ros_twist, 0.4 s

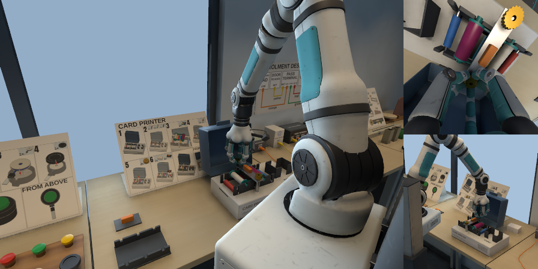R 425 -241 143, 0 0 -100, 70 72 0, 21, tips 0 -17 147, 16 -5 147, 11 15 146, -12 16 146, -17 -6 147. Base. Camera -18 434 567, 64 -67 -37, -72 -69 1

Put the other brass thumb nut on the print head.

twist: {linear: {x: 0.000, y: 0.000, z: 0.000}, angular: {x: -0.01, y: -0.01, z: -1.95}}
gripper: {position: 0.006}
thumb: {thumb_x: 0.000, thumb_y: 0.000, thumb_z: 0.000}
index: {index_x: 0.000, index_y: 0.000, index_z: 0.000}
middle: {middle_x: 0.000, middle_y: 0.000, middle_z: 0.000}
ring: {ring_x: 0.000, ring_y: 0.000, ring_z: 0.000}
little: {little_x: 0.000, little_y: 0.000, little_z: 0.000}
cmd_vel: {linear: {x: 0.000, y: 0.000}, angular: {z: 0.000}}
